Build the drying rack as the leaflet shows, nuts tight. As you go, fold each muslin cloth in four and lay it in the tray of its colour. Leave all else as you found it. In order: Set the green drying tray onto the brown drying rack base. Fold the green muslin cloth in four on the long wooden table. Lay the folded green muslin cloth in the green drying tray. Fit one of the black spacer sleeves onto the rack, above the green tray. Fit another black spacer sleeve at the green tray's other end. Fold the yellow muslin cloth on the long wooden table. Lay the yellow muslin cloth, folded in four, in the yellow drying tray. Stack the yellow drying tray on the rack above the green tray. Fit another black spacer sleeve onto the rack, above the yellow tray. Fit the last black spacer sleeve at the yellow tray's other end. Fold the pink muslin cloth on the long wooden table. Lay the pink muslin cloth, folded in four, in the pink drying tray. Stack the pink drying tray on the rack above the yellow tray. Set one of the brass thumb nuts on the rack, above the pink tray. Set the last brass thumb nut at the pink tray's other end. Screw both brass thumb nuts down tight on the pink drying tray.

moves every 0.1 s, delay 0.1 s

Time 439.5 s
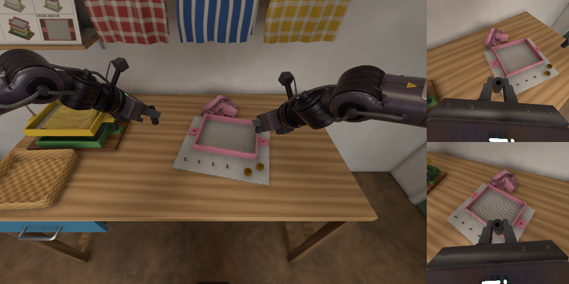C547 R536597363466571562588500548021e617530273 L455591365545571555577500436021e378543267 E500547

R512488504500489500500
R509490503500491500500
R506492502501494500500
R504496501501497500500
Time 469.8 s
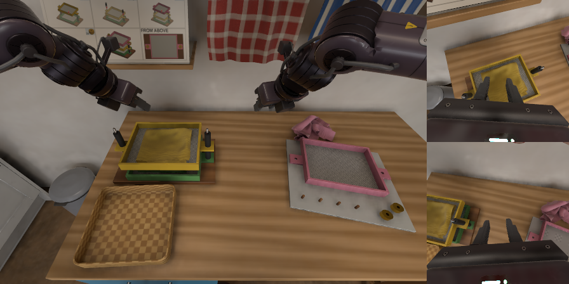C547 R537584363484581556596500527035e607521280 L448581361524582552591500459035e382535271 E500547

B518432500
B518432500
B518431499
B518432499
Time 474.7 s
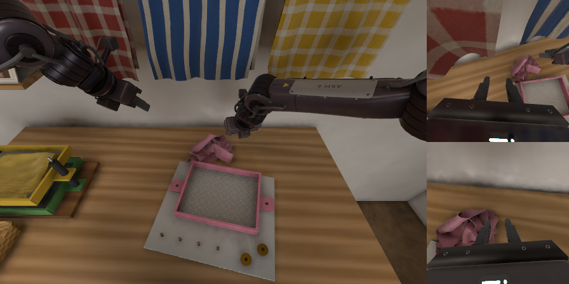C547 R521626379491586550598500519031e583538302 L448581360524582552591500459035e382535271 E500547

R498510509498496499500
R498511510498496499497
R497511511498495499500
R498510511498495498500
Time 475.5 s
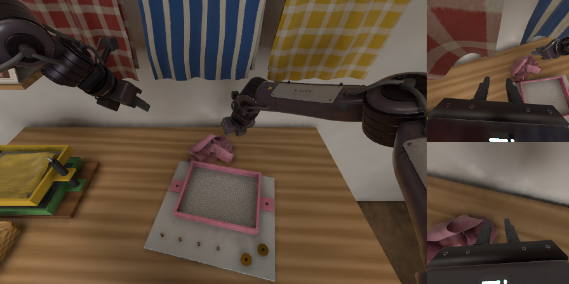C547 R519637389488590543595497532028e572544306 L448581360524582552591500459035e382535270 E500547

R499513501
R500512499
R500510497
R500508497
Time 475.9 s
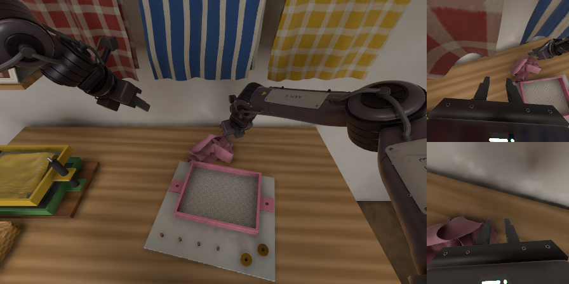C547 R518642391488590542594496535028e569548307 L448581360524582552591500459035e382535270 E500547

hold
hold
hold
hold
hold
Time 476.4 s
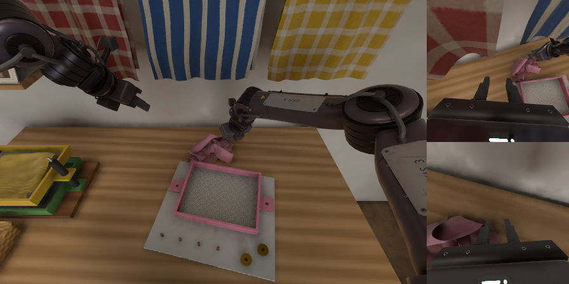C547 R518645390488590542594496534028e568550307 L448581360524582552591500459035e382535270 E500547

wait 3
R501501498
R501502498
R501503499
R501503499
R501502498
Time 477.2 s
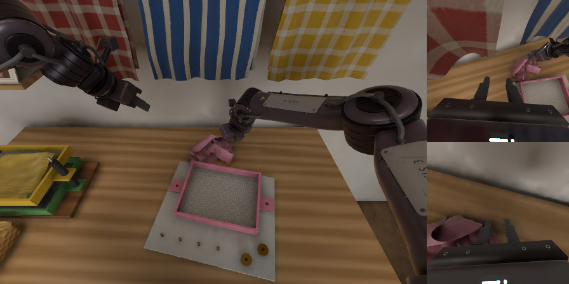C547 R518645390488590542594496534028e568550307 L448581360524582552591500459035e382535270 E500547

hold
R501500499
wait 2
R502500500
R503500502
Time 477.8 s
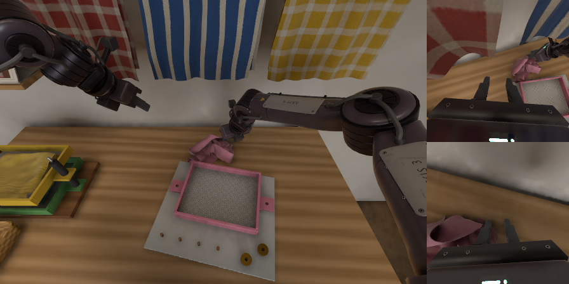C547 R518646390488590542594496534028e568551307 L448581360524582552591500459035e382535270 E500547

R504500504
R505500505
R505500506
R506499506
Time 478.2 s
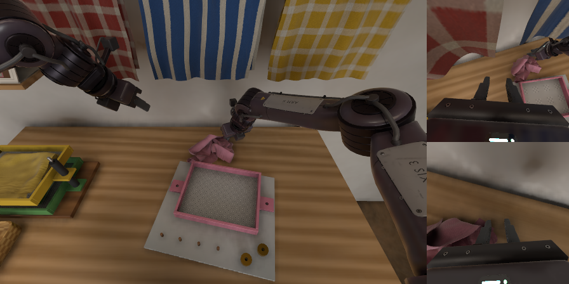C547 R519646393488590542594496535028e568551307 L448581360524582552591500459035e382535271 E500547

R506499506
R505499507
R504499506
R504500504
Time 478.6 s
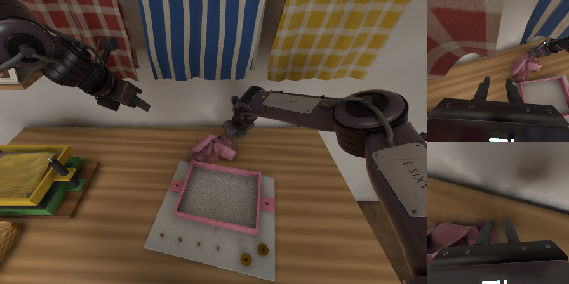C547 R521646395488590542594496534028e566552308 L448581360524582552591500459035e382535270 E500547

R505499503
R504499502
hold
hold
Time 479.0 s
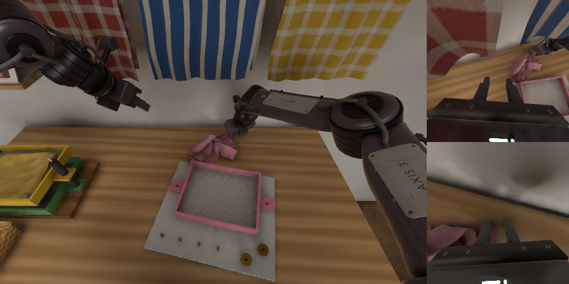C547 R522646398488590542594496534028e565553308 L448581360524582552591500459035e382535270 E500547

R501499499
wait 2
R501498499
R501497499
R501495499
R500494498
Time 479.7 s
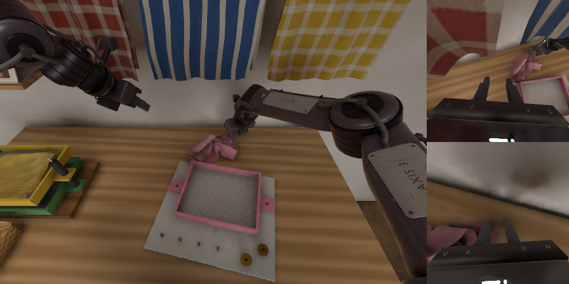C547 R522646398488590542594496535028e565553308 L448581360524582552591500459035e382535270 E500547

R499495496499500502500
R497498495499500503500
R497499495499500504500
R497501495499500504500
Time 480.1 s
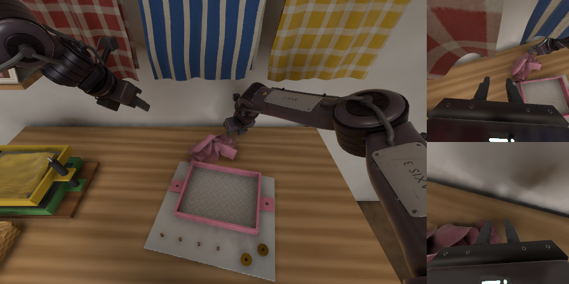C547 R521644397486590541594499535028e566552308 L448581360524582552591500459035e382535270 E500547

R498502496
R499504497
R500503498
R501502499
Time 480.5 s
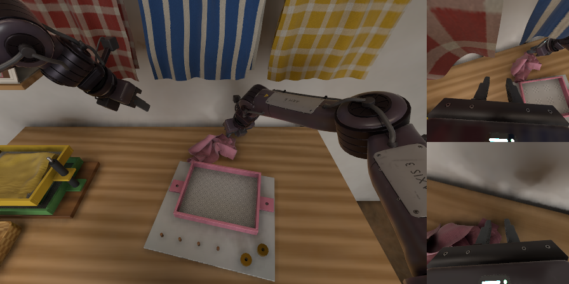C547 R520646396483590540594502534028e567553307 L448581360524582552591500459035e382535270 E500547

R501501499
hold
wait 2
R502500498
hold
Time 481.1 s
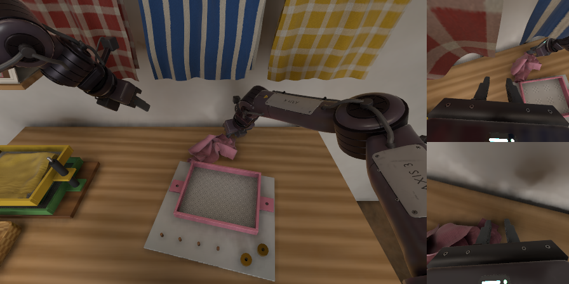C547 R520646396483590540594502535028e567553307 L448581360524582552591500459035e382535270 E500547

hold
R501500498
hold
R501500498500500500496
hold
R501500498499499500492
hold
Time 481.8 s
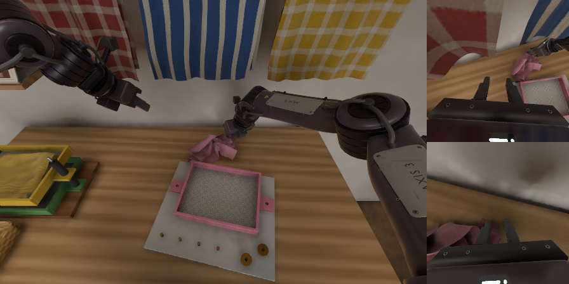C547 R520646396483590540594502534028e567553307 L448581360524582552591500459035e382535270 E500547

R501500499500500500500
hold
hold
R501500499500500500497
hold
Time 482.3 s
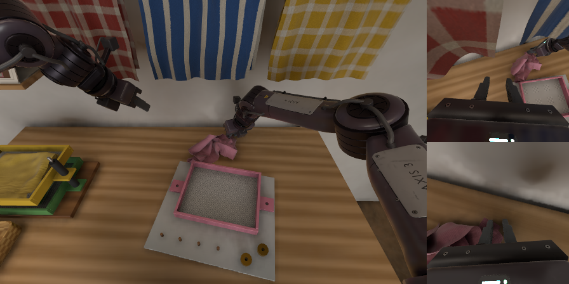C547 R520646396483590539594503535017e567553308 L448581360524582552591500459035e382535271 E500547

R501500499500500500497
hold
R501500499500500500497
hold
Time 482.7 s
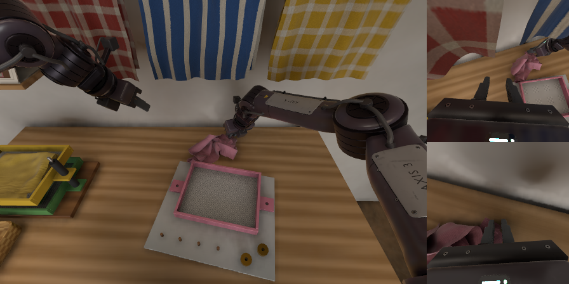C547 R520646396483590539594503535012e567553308 L448581360524582552591500459035e382535270 E500547

hold
R501500498501500500494
R501500498501500500494
R502500499
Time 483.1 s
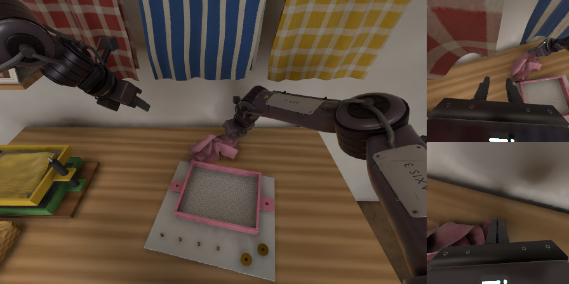C547 R520646396483590540594503535002e567553308 L448581360524582552591500459035e382535270 E500547

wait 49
R501499498
R501497498e495497502
R501494498
R501492498
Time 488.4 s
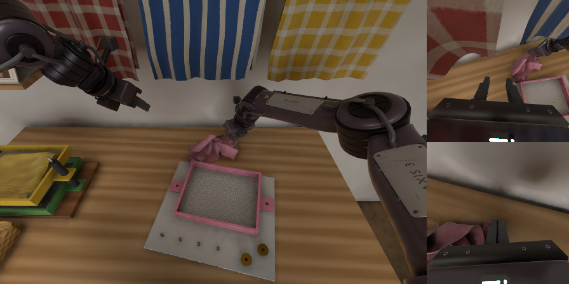C547 R520646396483590540594503535002e567552307 L448581360524582552591500459035e382535270 E500547

R501492498500500500495
R501491498
R501491497
R501492498
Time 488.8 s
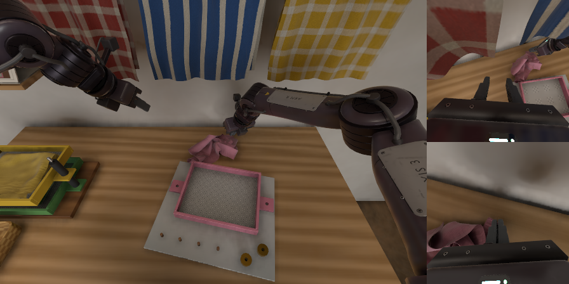C547 R520644395483590540594502535001e568550307 L448582360524582552591500459035e382535270 E500547

R501494498
R501495498
hold
hold
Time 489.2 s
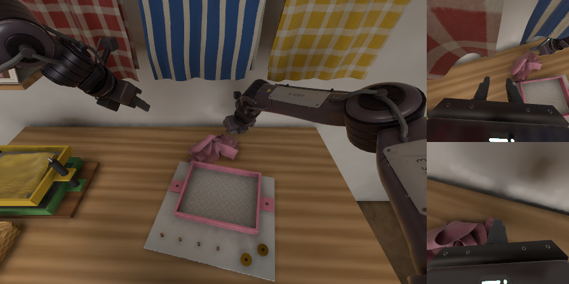C547 R520641395483590540594502535000e569548307 L448582360524582552591500459035e382535270 E500547

hold
R501500498499503500510
R501500498499506501508
R500500498499509501500
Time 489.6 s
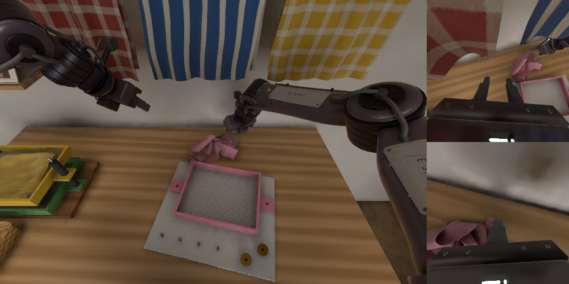C547 R520640395483590540594502535000e568548307 L448582360524582552591500459035e382535270 E500547

R501500498498512501512
R501501498498513501500
R501501498498514501511
R501501498497515501500
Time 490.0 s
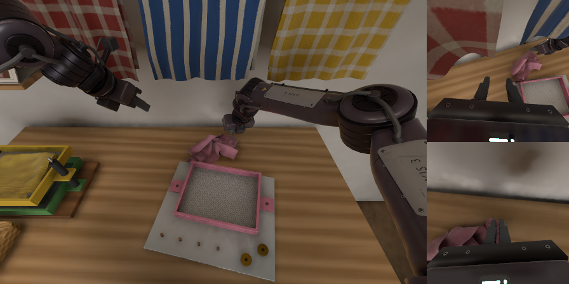C547 R520641395489591539598505517006e566550307 L448582360524582552591500459035e382535270 E500547

R502501498497515501517
R501501497498515501500
R501501497498515501505
R501502497497514501500
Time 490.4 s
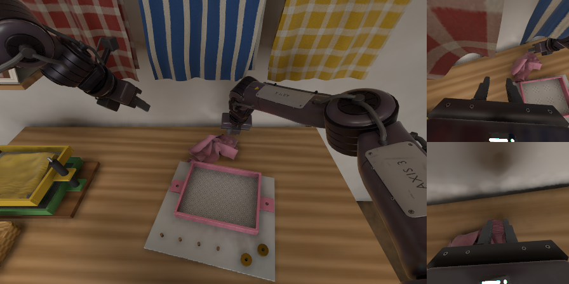C547 R520642394496593538600507494023e561552308 L448582360524582552591500459035e382535270 E500547

R501503498498513501500
R501504498499509500500
R501506497
R502506498
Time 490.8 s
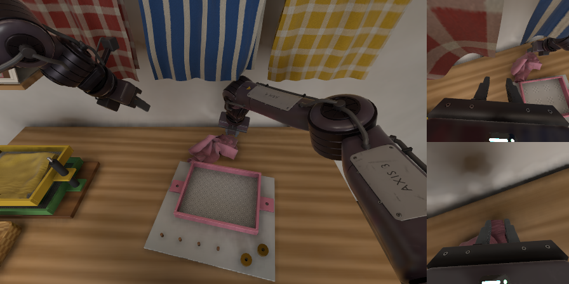C547 R520644394502594535597507476028e555555308 L448582360524582552591500459035e382535270 E500547

R501504498
R501502498
hold
hold
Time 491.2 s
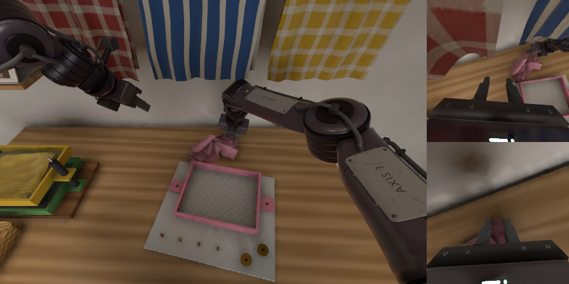C547 R520646394502594535597507475028e554556308 L448582360524582552591500459035e382535270 E500547

hold
hold
hold
hold
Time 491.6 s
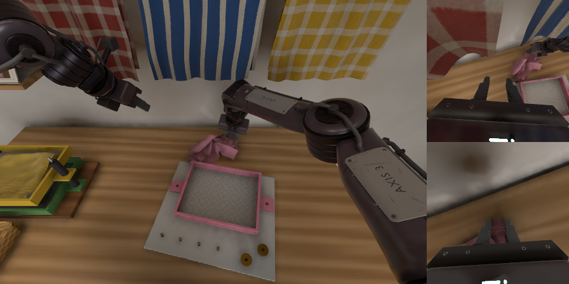C547 R520646394502594535597507475028e554556308 L448582360524582552591500459035e382535270 E500547

R502499497
hold
R501499498
hold
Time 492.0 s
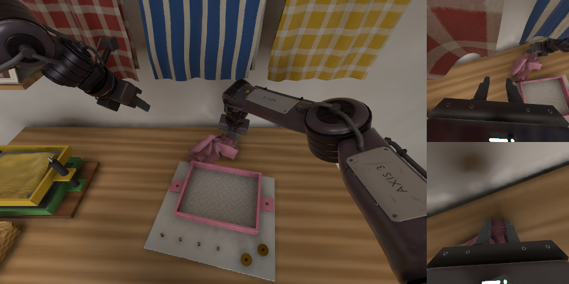C547 R521646394502594535597507475028e555556308 L448582360524582552591500459035e382535270 E500547

hold
hold
hold
R501501498
R501502498
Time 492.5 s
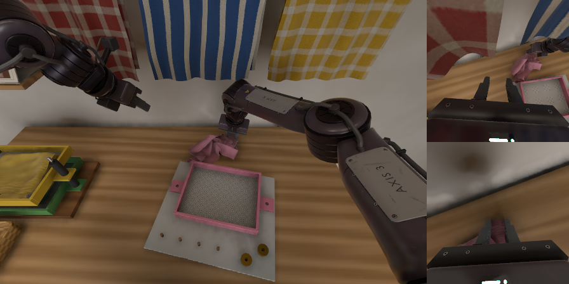C547 R520646394502594535597507475028e554556308 L448582360524582552591500459035e382535270 E500547

R501502498
R502501498
R502502498
hold
hold
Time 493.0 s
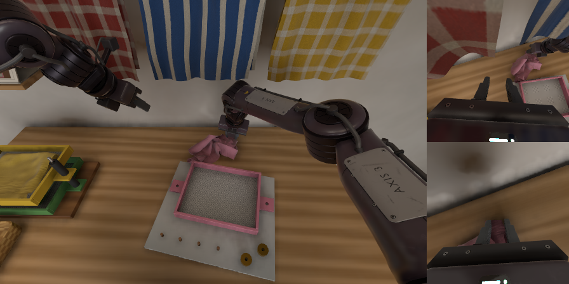C547 R520647394502594535597507476028e554557308 L448582360524582552591500459035e382535271 E500547

R501501498
R502500498
R502498498
R502497498
R502497500
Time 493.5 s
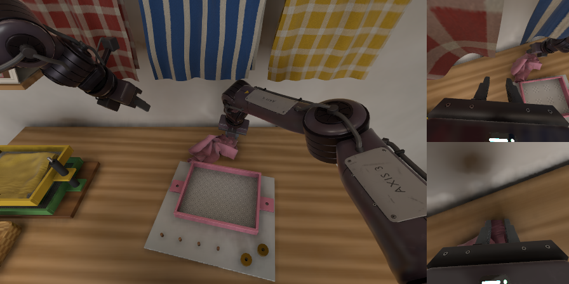C547 R521646394502594535597507476028e554557308 L448582360524582552591500459035e382535270 E500547

R501498500
R501501499
R502502499
R502502499
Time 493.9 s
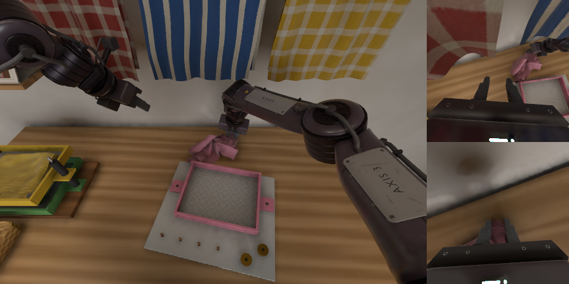C547 R521647395502594535597507476028e553557308 L448582360524582552591500459035e382535270 E500547

R501502498
hold
hold
R501502498500500501497
hold
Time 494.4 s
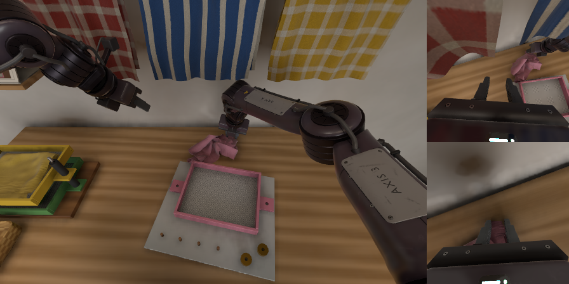C547 R521647395502594535597507475028e553557308 L448582360524582552591500459035e382535271 E500547

hold
hold
R501502498500500500500
hold
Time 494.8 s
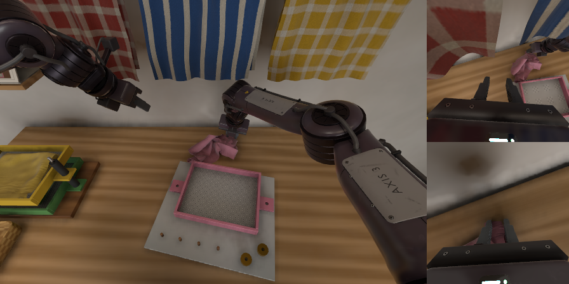C547 R521647395502594535597507475025e553557308 L448582360524582552591500459035e382535271 E500547

R501502498500500500497
hold
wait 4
R501502498500500501497
hold
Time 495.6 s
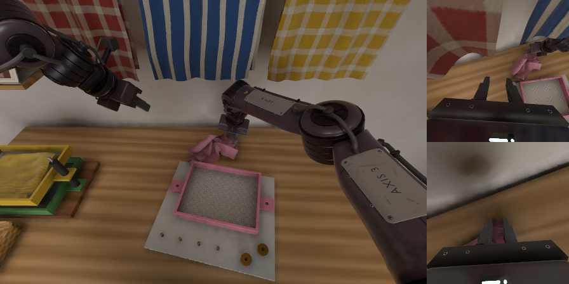C547 R521647395502594535597507475022e553557308 L448582360524582552591500459035e382535271 E500547

hold
hold
hold
hold
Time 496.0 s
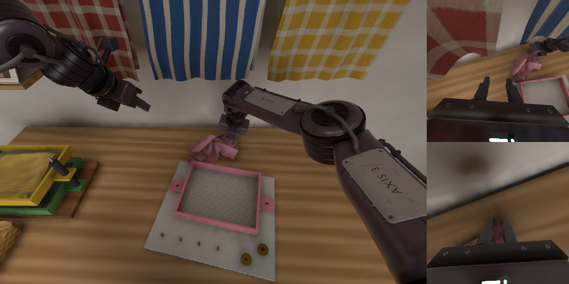C547 R521647395502594535597507475021e553557308 L448582360524582552591500459035e382535271 E500547

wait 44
R501502498500500500497
R501502498500500500497
R501502498500500500497
R501502498500500501497
hold
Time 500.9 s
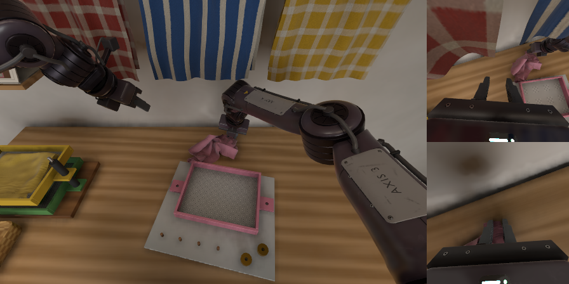C547 R521647395503594535597507475018e553557308 L448582360524582552591500459035e382535271 E500547

R500502498500500500497
hold
hold
hold
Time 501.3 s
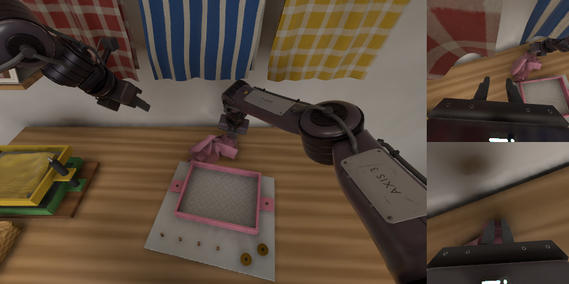C547 R521647395503594535597507475014e552558308 L448582360524582552591500459035e382535271 E500547

R501502497500500501497
R501502497500500501509
R501502498500500500494
R501502498499500500494
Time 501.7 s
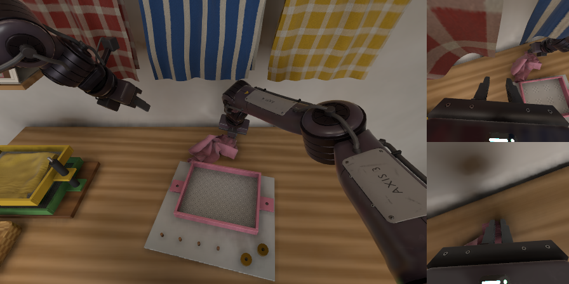C547 R521647395502594535597507475011e553557308 L448582360524582552591500459035e382535271 E500547

R501502497499500500494
R501502497500500500494
hold
R500502498500500501495
